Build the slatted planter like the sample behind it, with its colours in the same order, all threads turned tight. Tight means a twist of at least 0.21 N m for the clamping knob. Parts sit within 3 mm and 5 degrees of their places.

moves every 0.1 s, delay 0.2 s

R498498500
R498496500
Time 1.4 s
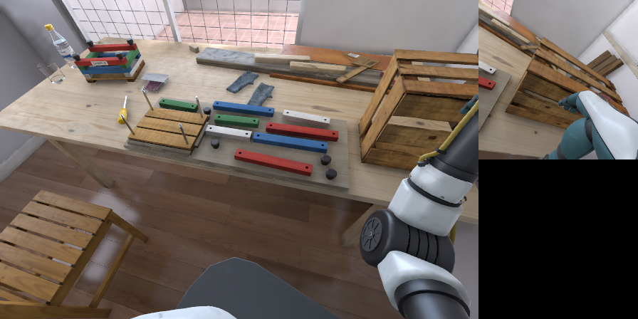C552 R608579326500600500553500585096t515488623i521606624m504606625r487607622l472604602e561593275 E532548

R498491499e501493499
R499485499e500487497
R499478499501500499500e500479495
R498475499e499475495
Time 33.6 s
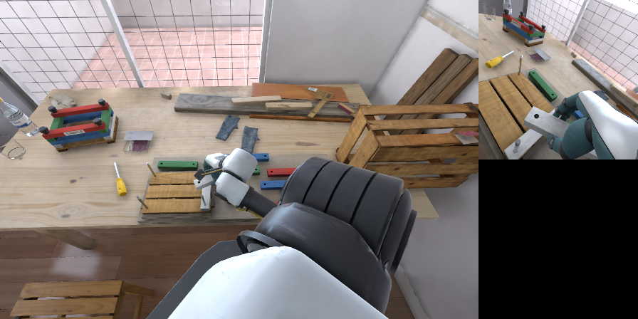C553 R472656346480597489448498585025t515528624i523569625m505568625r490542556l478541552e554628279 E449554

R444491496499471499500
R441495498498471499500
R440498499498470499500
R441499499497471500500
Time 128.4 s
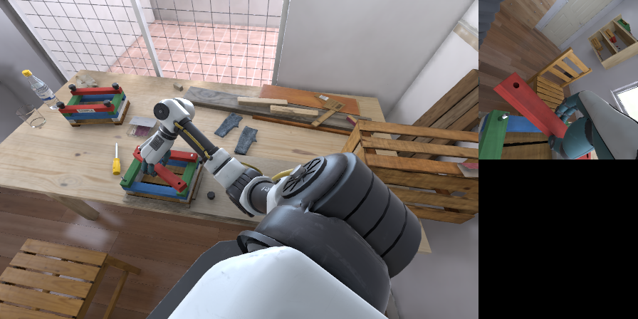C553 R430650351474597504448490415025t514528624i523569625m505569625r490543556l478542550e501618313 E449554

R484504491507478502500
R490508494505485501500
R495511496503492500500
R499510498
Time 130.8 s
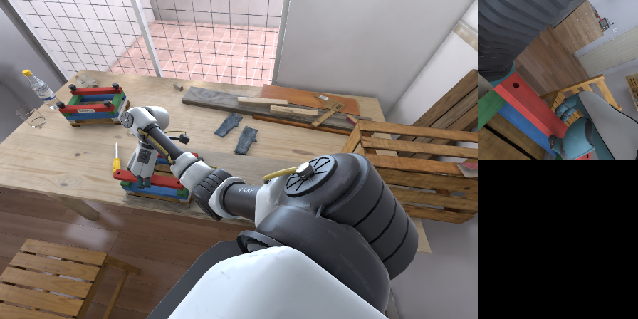C553 R423658346472596507484503401025t513528624i523569625m505569625r490543556l478542550e488614309 E449554

R500503499
R500503499
R501503499
R501504499
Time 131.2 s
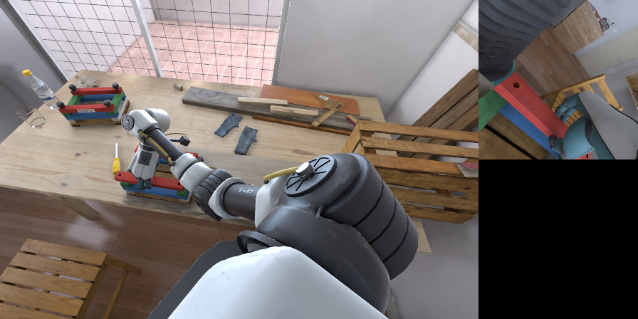C553 R422660346472596507484503401025t514528624i523569625m505569625r490543556l478542550e488614309 E449554

R501504499
R500498499
hold
hold
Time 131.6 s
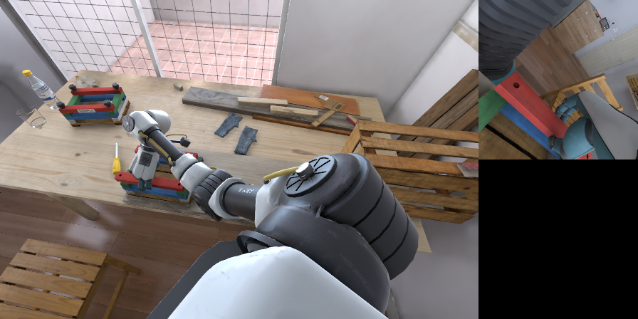C553 R422661347471595508484503401025t513528624i523568625m505568624r490543556l478542550e488614309 E449554

R500498499
hold
hold
R500499499
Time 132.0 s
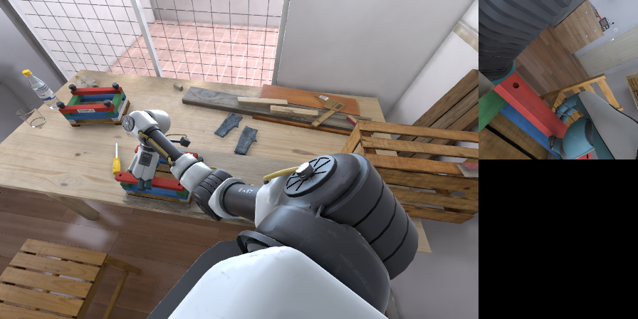C553 R422661346472596507484503401025t514528624i523568625m505568624r490543556l478542550e488614309 E449554

R500500499
R500501499500501500500
hold
R500502498
hold
R500498499
hold
R500499499
hold
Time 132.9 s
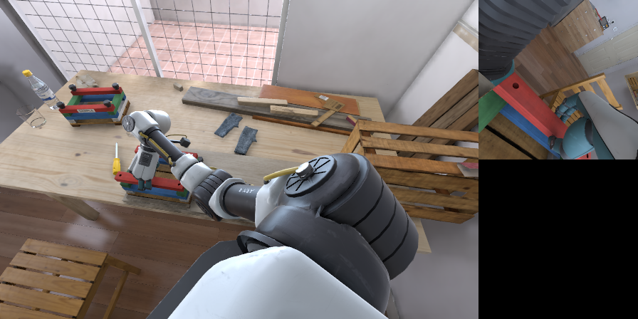C553 R422661346472596507483503401026t514528624i523568625m505568624r490543556l478542550e488614309 E449554

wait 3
R500499498
R501500498
R501501497
R501502497
hold
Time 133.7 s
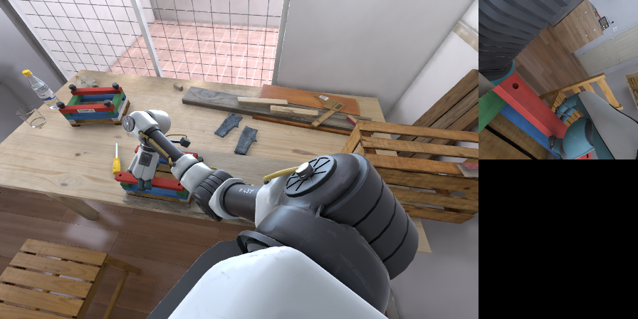C553 R422661346472596508483503401025t513527624i523568625m505568624r490543556l478542550e488614308 E449554

R500500498500501500500
R500499498
R500501499
R500502499
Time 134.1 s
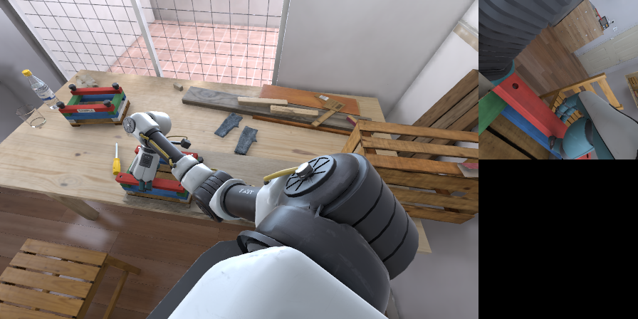C553 R423663346472596508482503402026t513527624i523568625m505568624r490543556l478542550e489615308 E449554

R500503499
R500502498
R500502498
R501503498
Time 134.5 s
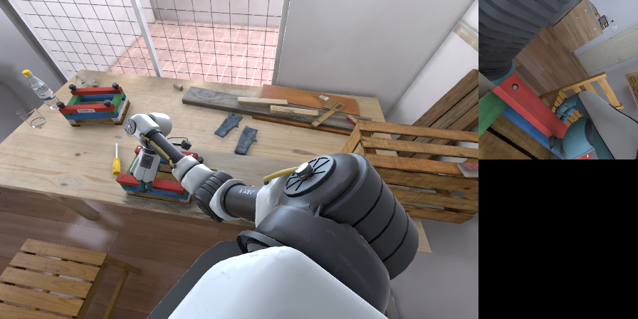C553 R423664346472596507482502402026t513527624i523568625m505568624r490543556l478542550e489615308 E449554

R501503499t505536485m500482493
R500502499
hold
hold
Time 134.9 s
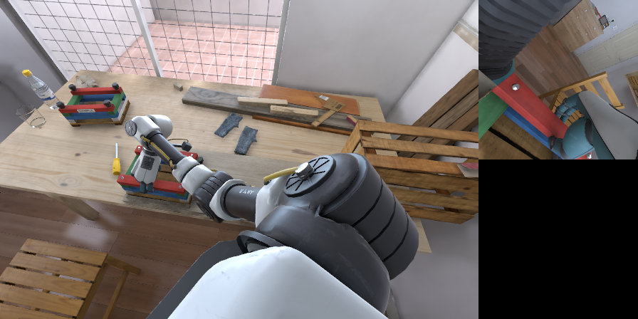C553 R423666346472596508482502402026t513527624i523568625m506568624r490543556l478542550e489615308 E449554

R501500498t504532488i499483495m500484494
R501501498t502515496i499492498m500493498
R501500498t500499500i500501500m499500500
R501498499t500498500i499503500m499503500
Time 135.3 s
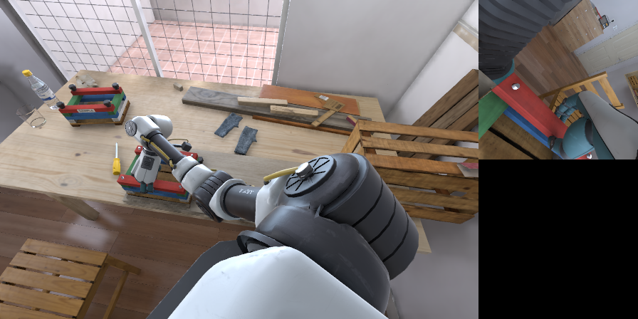C553 R422666346471596508482502402026t514527624i523568625m507568624r490543556l478542550e488615308 E449554

R501491499t500497499i500505500m500505500
R500482499t501488499i500513500m501512500r500499502l500499501
R500471498t501488500i501510501m501509501r500498506l501498505
R500465498t501492501i501504501m500505501r500499505l500499504
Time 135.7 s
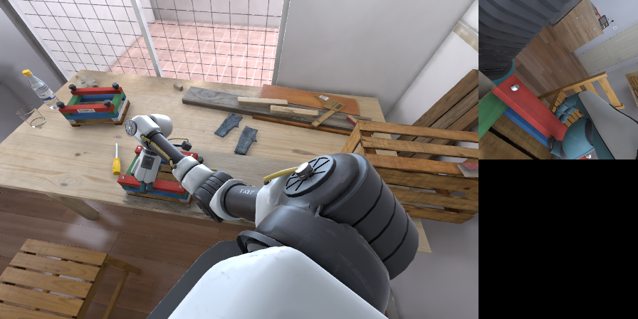C553 R423663346472596508482503402039t514521624i523575625m506575625r490543556l478541551e489615308 E449554

R500468499t501499500r500499503l500500504
R500476499i500499500r500500502l501499504
R500487499t500501500r500500502l501499504
Rr500500502l501499503
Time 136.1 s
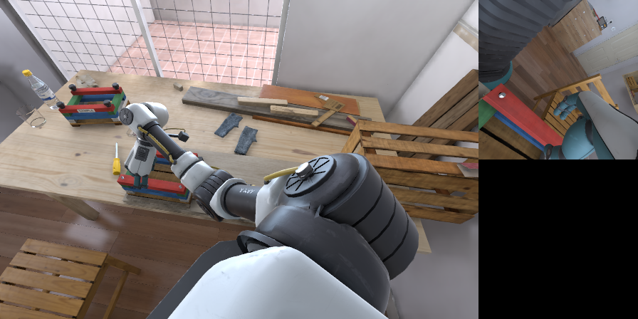C553 R423652346472596508482503402050t515514624i524579626m506580626r490541562l478540556e489614309 E449554

Rr500500502
Rr500500502
hold
Rt500499500i500501500m500499499
Rt500494501i498508501m499489495
Rt500485501i495517501m499474480
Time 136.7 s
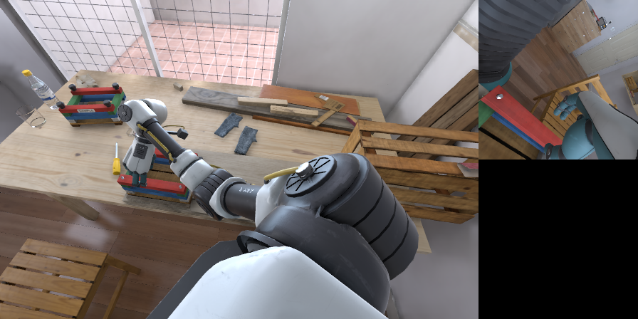C553 R423651346472596508482503402050t515514624i523579626m506579625r490541565l479539559e489614309 E449554

Rt500478499i494521499m500468462r500499501
Rt500481498i494517497m501478459
Rm501491472
Rm501499489
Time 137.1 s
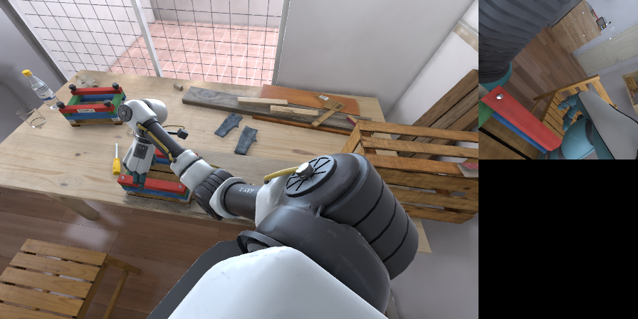C553 R423651346472596508482503402066t515492624i517602625m506545587r490540566l479539559e489614309 E449554

Rm500500496
Rm500500498
R505498497500503500500t500511501i499489501
R514498495499507499500
R529499491498515498500t500514501i500487501
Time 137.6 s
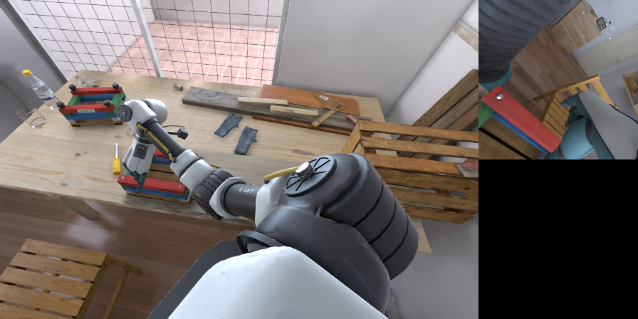C553 R423651346472596508482503402071t515489623i515605624m506544575r490540566l479539559e489615309 E449554

R543499488498522498500t500512500i500487500
R551500485497526498500t500512500i500487500
R554500485497528499500t500512500i500488500
R551504488496529498500t500504500i500496500
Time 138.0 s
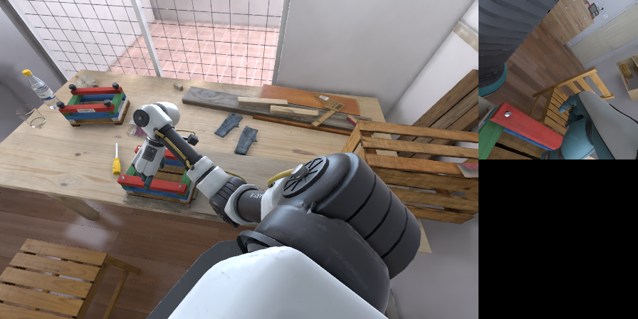C553 R436651343476596512461501408043t515506625i515586625m506544574r490540566l479539559e509624305 E449554

R546509492495529498500t501515498i502485498m500500498r500500498l500500499
R539515497493529497500t500502500i500498500m500499500r500500501l500500501
R535521502492529497500t500499500i500499500m500500501r500500501l500500501
R530526507492528496500t500497501i499505501m500500501r500500501
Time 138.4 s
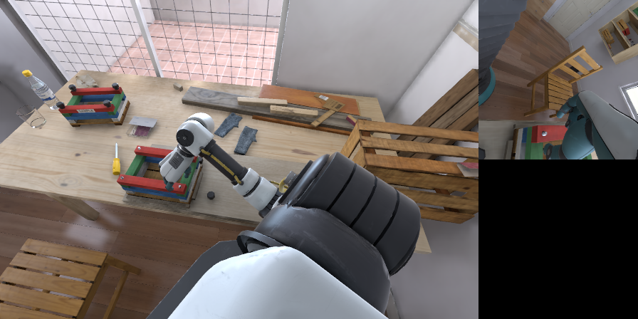C553 R455653339484598514428498430023t515519624i516572625m506544573r490540565l479539559e539626303 E449554

R527530511491528495500
R523531513491527495500t500501500
R521530512493525495500
R515528509495519495500
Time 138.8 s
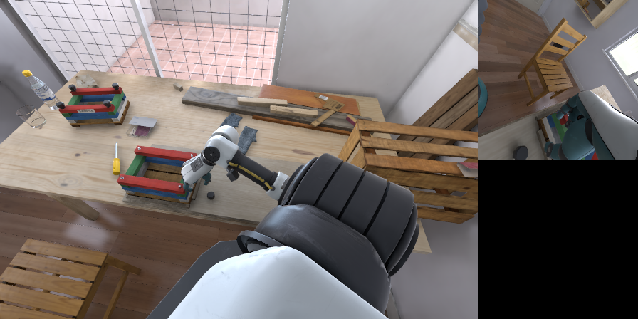C553 R467664342494600506407496463028t515517625i515576625m506543574r490540566l479539560e554622302 E449554

R508525505498511497500
R502518501499504499500
hold
hold
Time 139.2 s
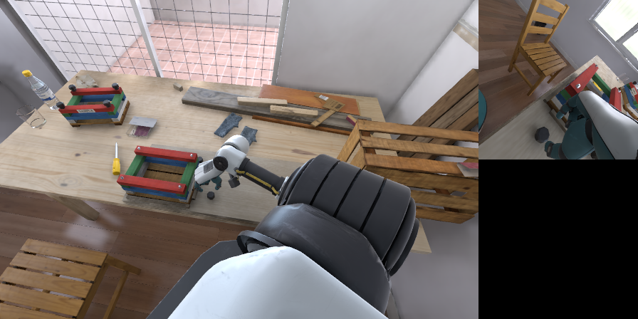C553 R473676345499600500401499485027t515517625i515576626m506543574r490540566l479539560e555623298 E449554

R499499500
hold
R499500499t500501500i500499500
R499506499t500506499i500494499m500500499r500500499l500500499
R499513500500499499500t500501500i500499500m500500499r500500499
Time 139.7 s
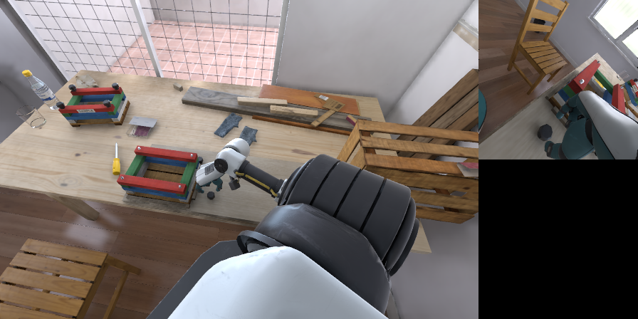C553 R473677345499600500401500485027t515518625i515576626m506543574r490540566l479539560e555623298 E449554

R499518501t500507499i500493499
R499518501t500499500i500501500m500500501r500500501
R499516500i500501500
R499512499
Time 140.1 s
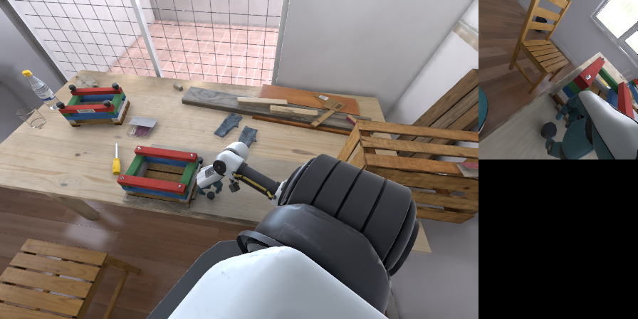C553 R473684346500600500401500485019t515523624i515571625m506543574r490540566l478539559e552625297 E449554

R499507499
hold
hold
hold
